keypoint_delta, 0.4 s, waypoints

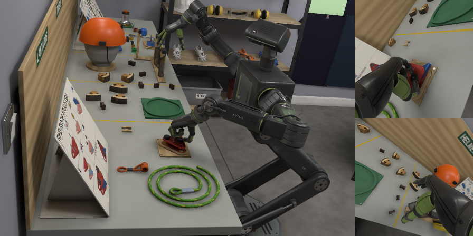R 40 579 1965, 0 100 -1, -100 0 -8, 96, tips 15 -12 123, 21 106 124, 4 106 125, -13 107 122, -28 104 102. L 107 775 1380, 0 100 -1, 91 0 -41, 9, tips 18 -31 107, 18 -66 108, 6 -44 63, -10 -41 57, -22 -41 52. Base. Camera 1659, 5 44 90, 99 -12 0

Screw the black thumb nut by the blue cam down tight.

Rt500500500 L497498498480501497516500511t502480488i503519489m500499499r499498498l500500500 B500500500
